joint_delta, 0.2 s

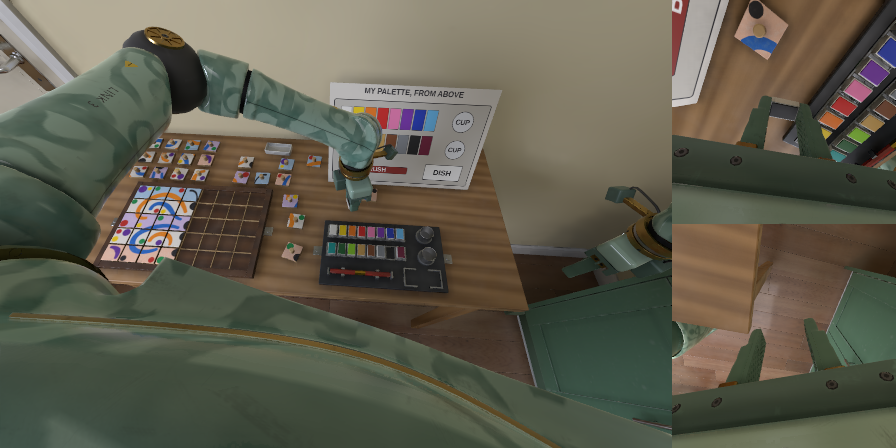R joints 74 71 -88 104 104 -89 21, 421 -397 106, 0 -1 -100, 64 -77 1, 44. L joints 88 21 -113 90 103 -76 35, 459 90 54, 0 0 -100, -85 -53 0, 29. Torso joints 365. Base. Camera 118 20 582, 44 15 -88, 31 -95 0

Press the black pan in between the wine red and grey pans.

R500500500499500500499500 L513461502534505482530471 B500500500
